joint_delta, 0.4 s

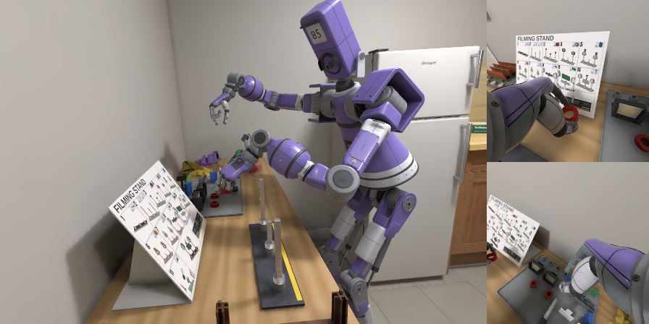R joints 116 71 -69 103 -93 74 -141, 527 -289 1163, 0 26 -97, 100 0 0, 11, tips 15 28 124, 15 65 125, 6 43 74, -10 41 65. L joints 65 18 -43 104 13 -87 82, 586 32 952, 20 -40 -89, -89 -46 0, 19, tips 16 -24 124, 17 -71 125, 6 -45 63, -10 -43 56. Torso joints 450. Base. Camera 737 929 1283, -24 -94 -25, -96 26 -6

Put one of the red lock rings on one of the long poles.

R500500500500499500500501t500500500i500500500m500500500r500500500 L466636608598597471472485t503473492i503527491m500500500r500500500 B500500500
